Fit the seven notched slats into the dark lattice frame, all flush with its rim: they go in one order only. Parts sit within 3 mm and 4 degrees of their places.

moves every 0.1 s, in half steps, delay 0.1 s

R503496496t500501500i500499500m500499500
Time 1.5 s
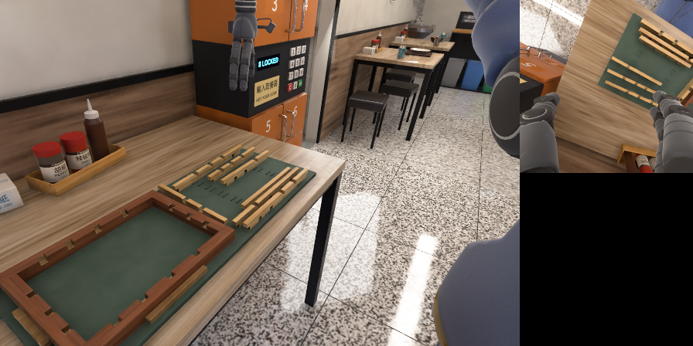C530 R490556493500600500483500402153t500408677i515590678m485590678e595449458

R500496487t500509500i500491500m500491500e494494496
R499496471t500512500i500488500m500488500e491478487
R495496451t500511499i500489499m500489499e494476483
R492496432t500508499i500490499m500490499e497488490
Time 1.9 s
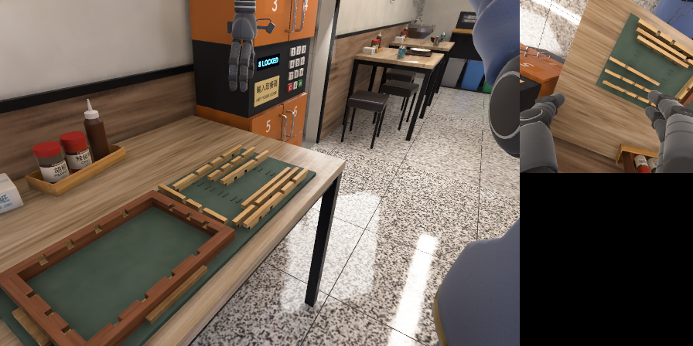C530 R490556489500600500483500402138t500419677i515579679m485579679e595447456

R492496437t500506500i500489500m500489500
R496496457t500506500i500488500m500488500
R500498478t500506500i500488500m500488500
Rt500507500i500488500m500488500
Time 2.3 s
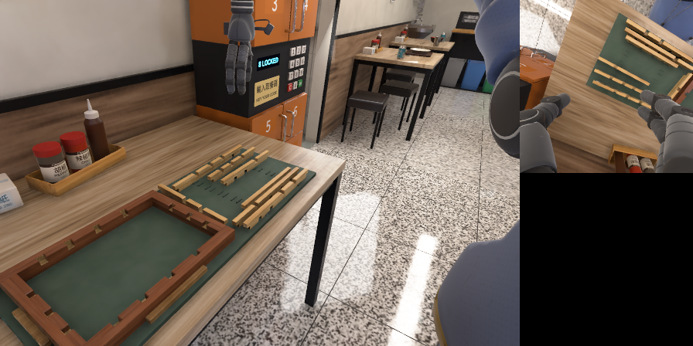C530 R489556478500600501483501402116t500427677i515565678m485565678e595444454

R502496495t500508500i500488500m500488500
Rt500509500i500488500m500488500
Rt500509500i500488500m500488500
Rt500509500i500488500m500488500
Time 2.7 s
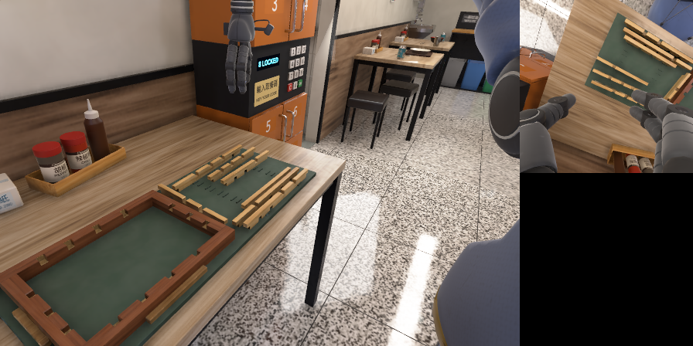C530 R489556478500600500483500402091t500437677i515551678m485551678e595444454

Rt500510500i500488500m500488500
R503494496t500510500i500488500m500488500
Rt500511500i500488500m500488500
Rt500512500i500488500m500488500
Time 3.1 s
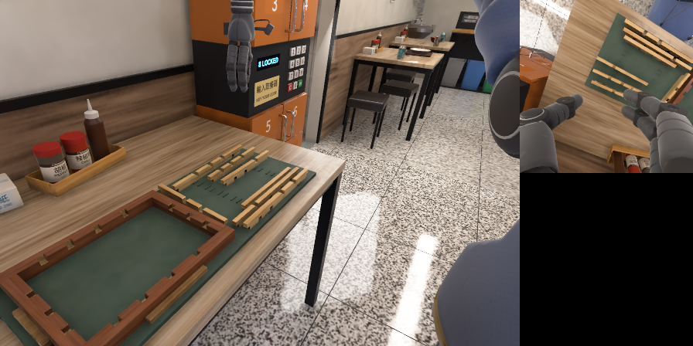C530 R489556477500600500483500402064t500450677i515536678m485536678e595444454

Rt500512500i500488500m500488500
Rt500512500i500489500m500489500
Rt500512500i500495500m500495500
Rt500513500i500496500m500496500
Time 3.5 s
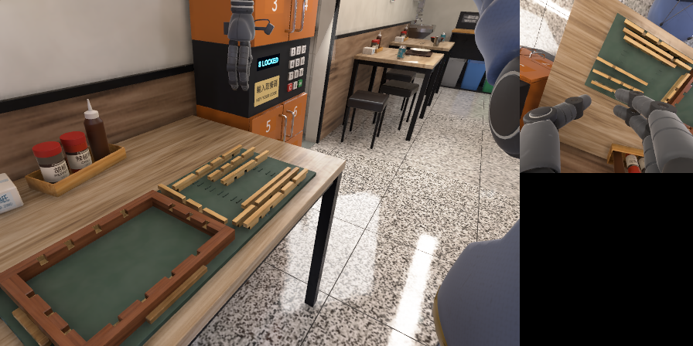C530 R489556477500600500483500402035t500465677i515522678m485522678e595444454

Rt500512500 B499497495
Rt500506498i500493498m500493498 B496490482
Rt500503500i500499500m500499500 B493480465
Rt500502500i500501500m500501500 B489471450
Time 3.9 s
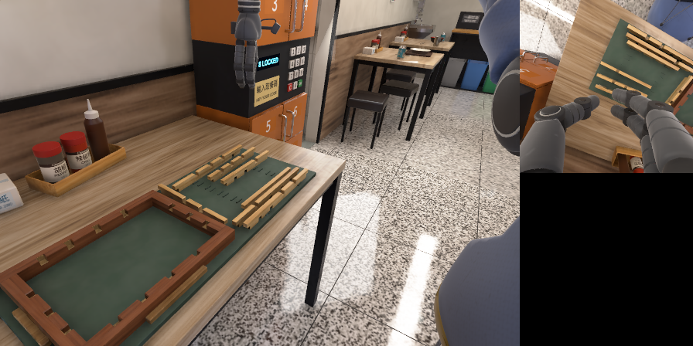C530 R496555483500600501479501402018t500477676i515517677m485517677e600444456

B487466441
B486466440
B488470445
R495492489 B491476458
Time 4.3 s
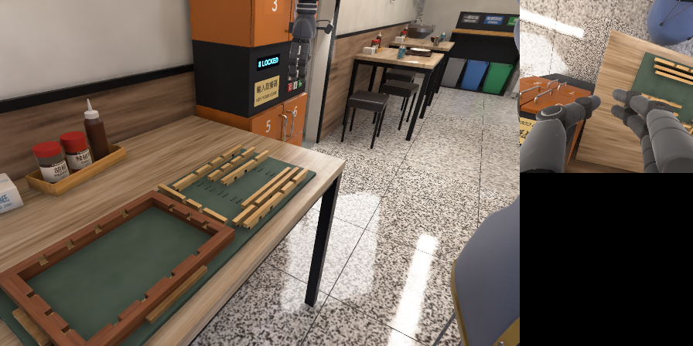C530 R541556511500600500463500407019t500479676i515519678m485519678e636445466

B495486476
hold
hold
hold
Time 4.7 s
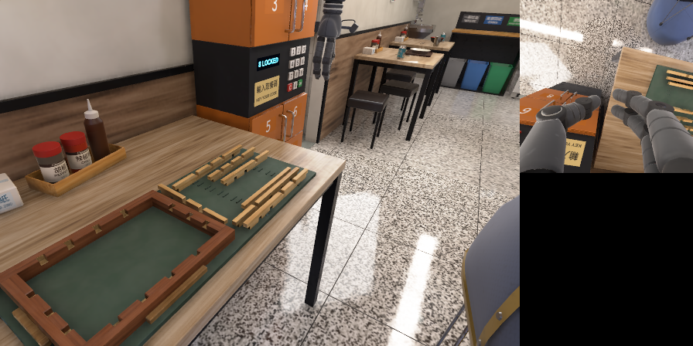C530 R556555518500600500458500409019t500479676i515520678m485520678e654444469

hold
hold
hold
hold
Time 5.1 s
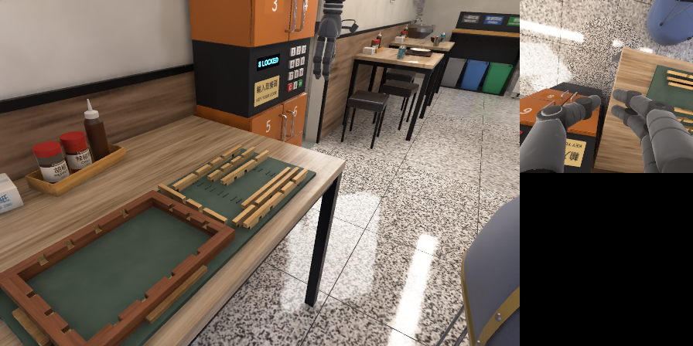C530 R557556519500600500458500409019t500479676i515520678m485520678e654444469

hold
hold
R504496498
hold
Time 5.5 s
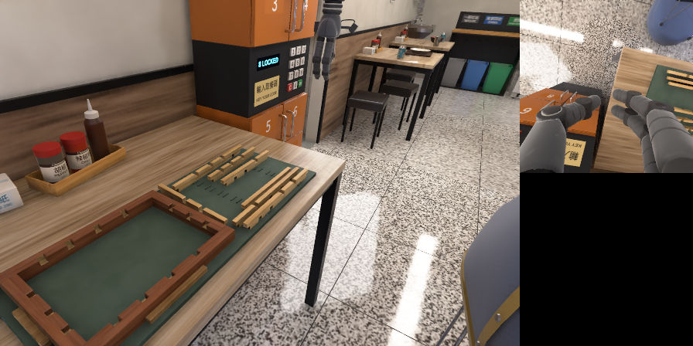C530 R557555518500600500458500409019t500479676i515520678m485520678e654444469

R504498498
R505498497499500503500
R506498499
R509498500499500503500
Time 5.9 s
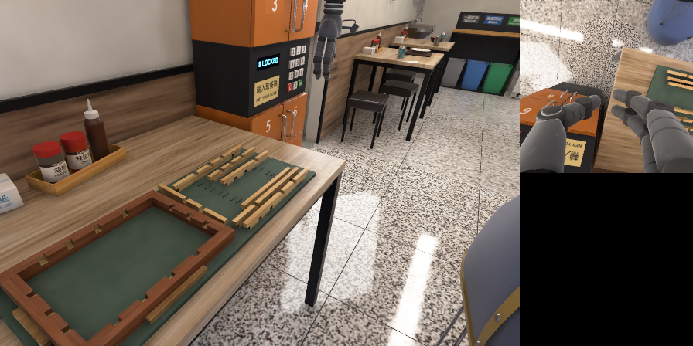C530 R557556519499600500458499409019t500479676i515520678m485520678e655445469

R509500500
R510500502499500503500
R510500502497500504500
R512500501497500504500
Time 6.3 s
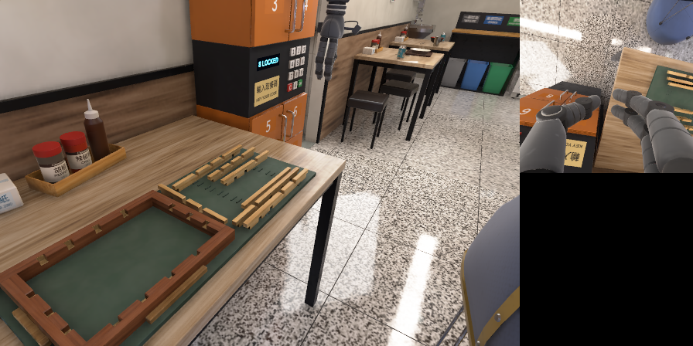C530 R559556519497600499458498409019t500479676i515520678m485520678e658446469

R513500500497500504500
R513502500497500504500
R514504502498500505500
R513504503498500505500
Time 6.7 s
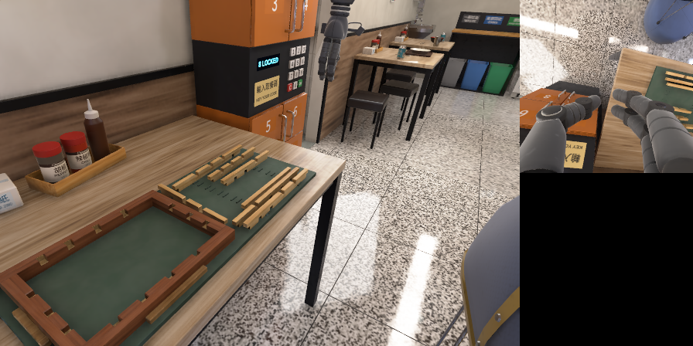C530 R561557520494600496458494409019t500479676i515520678m485520678e662449470

R514502502498498505500
R513506500496498505500
R513508500496500506500
R514508502496500506500
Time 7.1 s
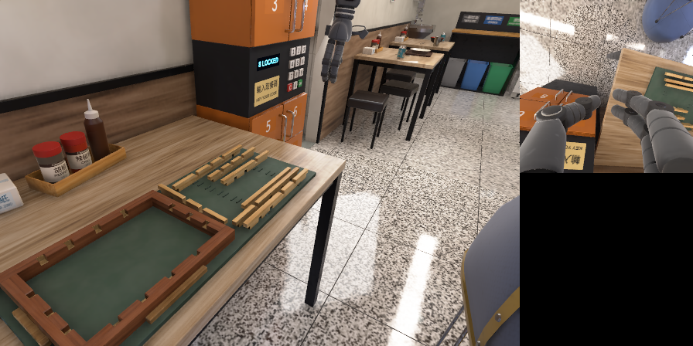C530 R564559521490599494459491409019t500479676i515520678m485520678e667453471

R514508502496498506500
R513510498496498506500
R511510499497498508500
R511512499496498509500
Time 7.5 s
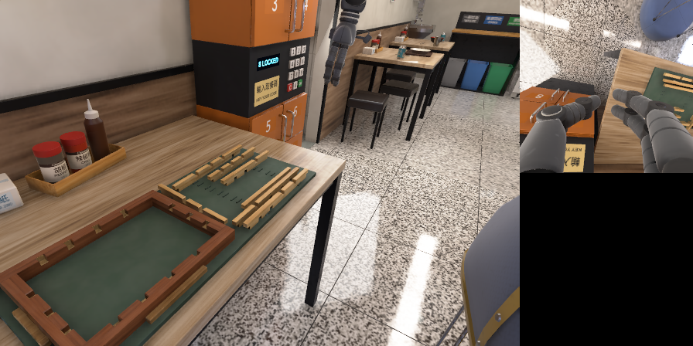C530 R567562521486599491460486409019t500479676i515520678m485520678e673458471

R510514497496498509500
R507516496495496507500e522544513
R506516495495496507500
R504518495494496510500
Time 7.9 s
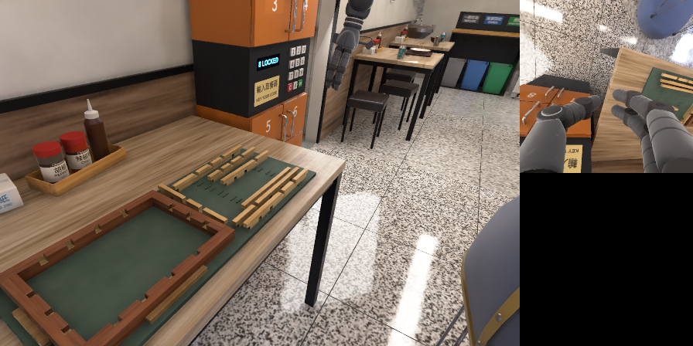C530 R568565521480597487464481409019t500479676i515520678m485520678e679465473

R502518495495496512500e523546511
R500518491496496509500e520550512
R497520490496494509500e516552514
R495522489494494510500e514550513
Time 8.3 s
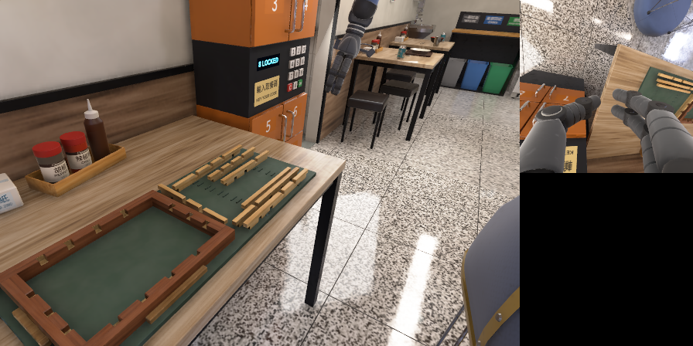C530 R568570520474595483468475409019t500479676i515520678m485520678e684474475

R490520489495494512500e514552513
R487522488495494512500e512556514
R484522486495492512500e510558515
R481522485495492512500e507556514
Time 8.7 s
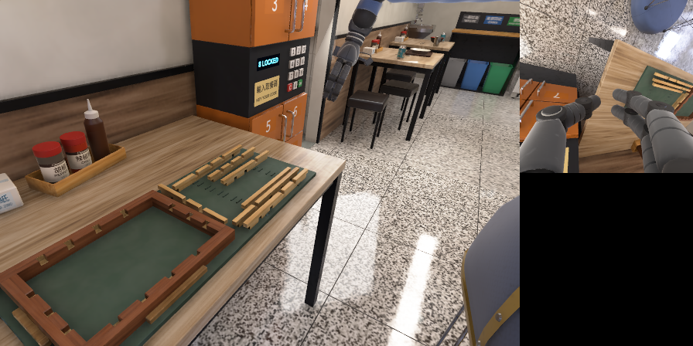C530 R566575519467592478474468409019t500479676i515520678m485520678e687484477

R479520481495492512500e503556514
R474520480495490512500e501558515
R471520479496490513500e498556514
R467520479496490513500e492554515
